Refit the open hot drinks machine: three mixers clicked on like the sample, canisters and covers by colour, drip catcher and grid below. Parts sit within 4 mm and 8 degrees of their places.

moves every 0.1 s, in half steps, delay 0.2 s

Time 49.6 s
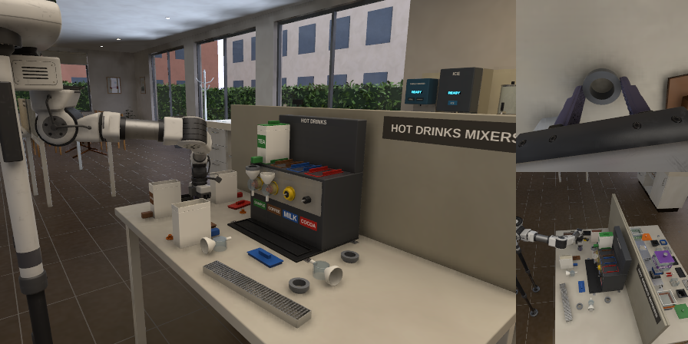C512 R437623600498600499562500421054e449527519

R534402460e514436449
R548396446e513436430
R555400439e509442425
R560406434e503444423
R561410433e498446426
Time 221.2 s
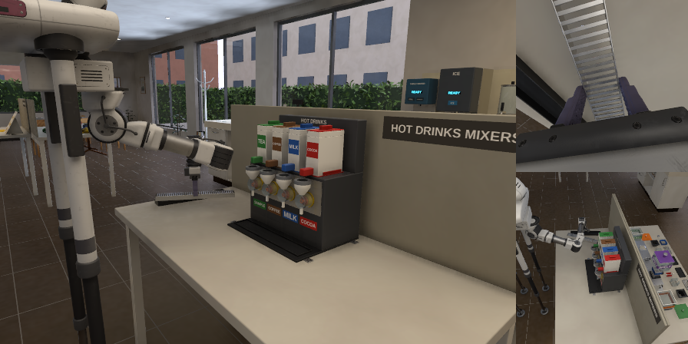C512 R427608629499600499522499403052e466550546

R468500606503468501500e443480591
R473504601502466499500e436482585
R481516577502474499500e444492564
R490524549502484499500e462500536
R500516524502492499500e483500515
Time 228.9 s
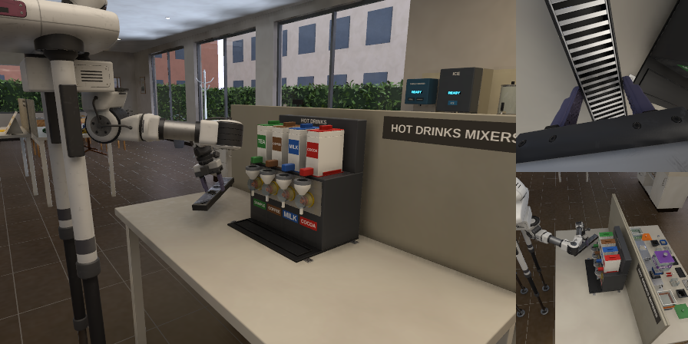C512 R455598599527596501595474481061e477529520

R544500420498476496500e490472399
R545504421500476496500e482472398
R546504420500476496500e475472397
R546506420497476495500
R546508420497478495500
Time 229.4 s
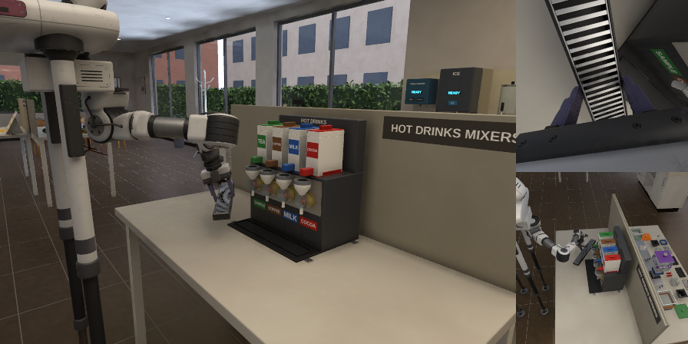C512 R467599578529595508596471503061e475523492

R545508423500476496500
R547510422500476496500e453474416
R548514424499476494500e453470425
R549518426497474495500
R551520430497472493500
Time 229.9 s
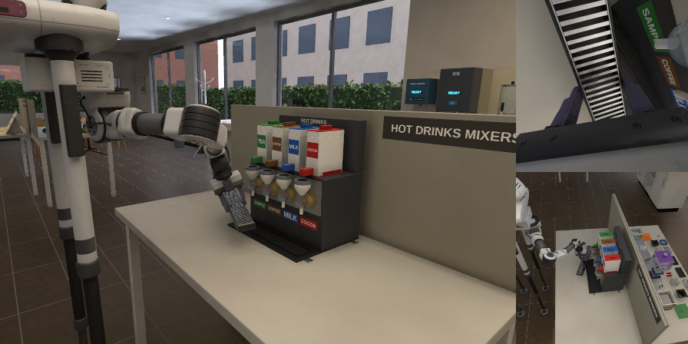C512 R479602557531594515591467525061e465517466

R552520433498470492500
R557526442498470492500
R559532452498472492500
R554532474499478494500
R544526495498488496500e513506514
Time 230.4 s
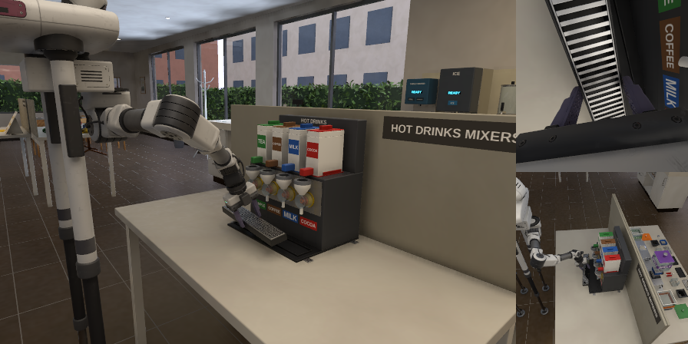C512 R495610539531592523577461551061e453512451

R527512505e513504514
Re504500505
hold
R498498501502498499500
hold
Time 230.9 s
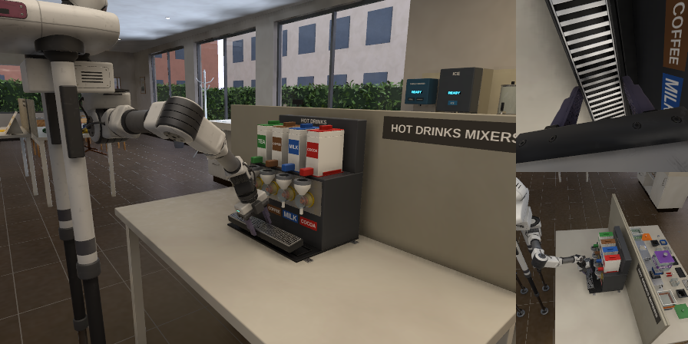C512 R502614539531592524573461555061e455513453

R499498498
R501498502
R512502516
R524506528503500501500
R528508531
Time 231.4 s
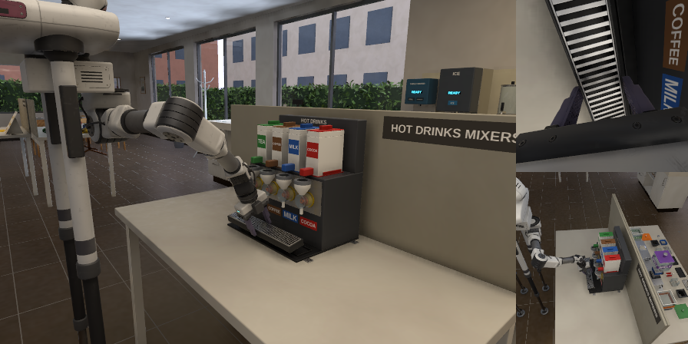C512 R502614539531592525573460556061e455513453

R526506523503500501500
R517506512501498502500e513500518
R506508504499498503500e511496515
R502506495496500502500
R501504488496500502500
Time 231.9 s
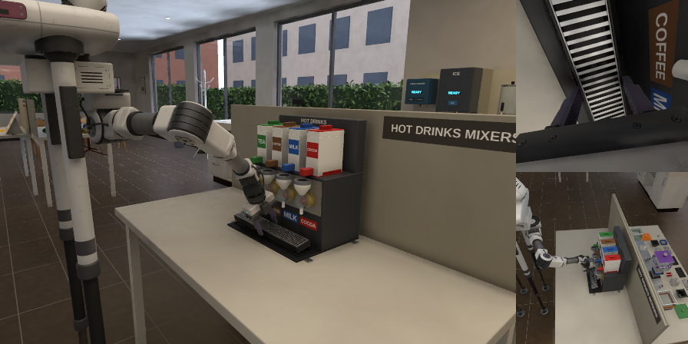C512 R508617545529592527573461556061e460516459

R498508490495500503500
R496506495494500501500
hold
hold
hold
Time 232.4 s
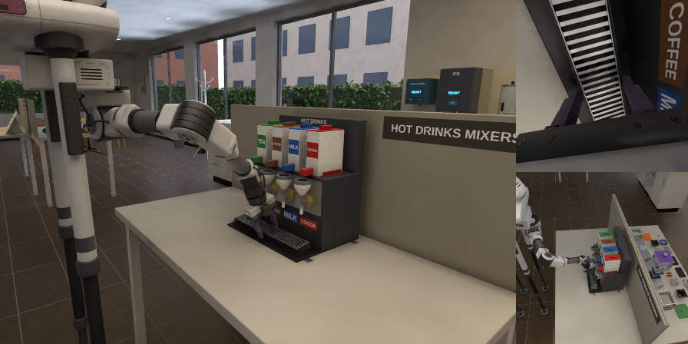C512 R508619544528593522574464557061e462515461

R498502501500500500511
hold
hold
hold
R499500498
hold
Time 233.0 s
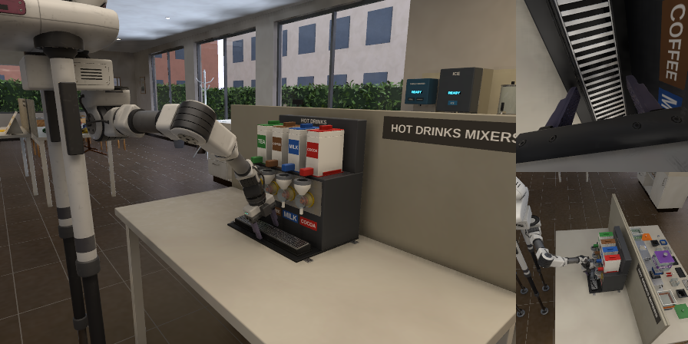C512 R507619544528593522574464557072e462515461

hold
hold
R496482495
R489464490
R479458483
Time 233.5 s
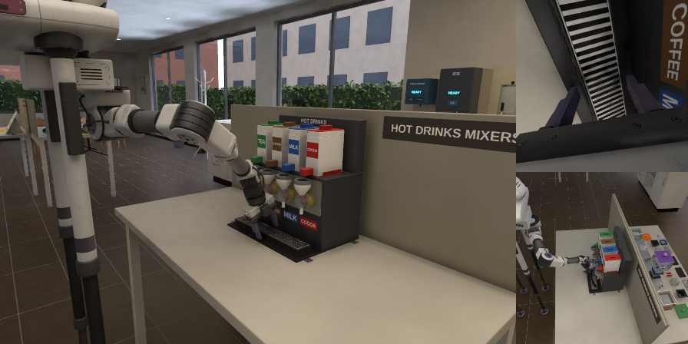C512 R507618543528593522574464557072e461514460

R467460478501500502500
R447468459
R429474443505502502520
R422472438504502500500e428460437
R425466440500500500500e430450449
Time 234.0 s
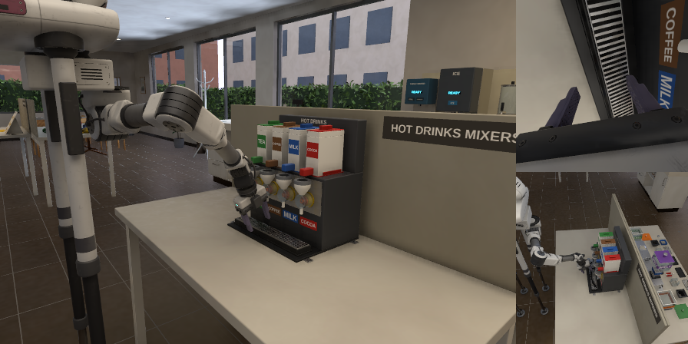C512 R498609536527593523574464557072e455507454

R439472456496498500500
R458482471496498500500
R478492486
hold
hold
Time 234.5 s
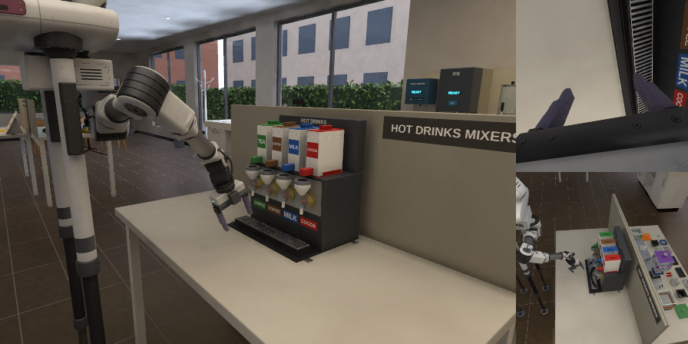C512 R482602524528593523574464557092e439497441

hold
hold
hold
hold
hold
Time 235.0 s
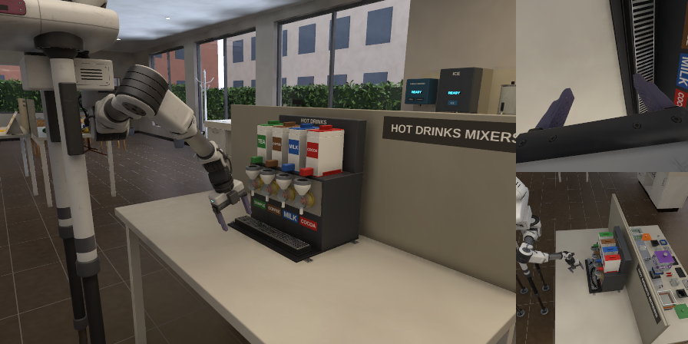C512 R481602524528593522574464557092e438497441

hold
hold
hold
hold
hold
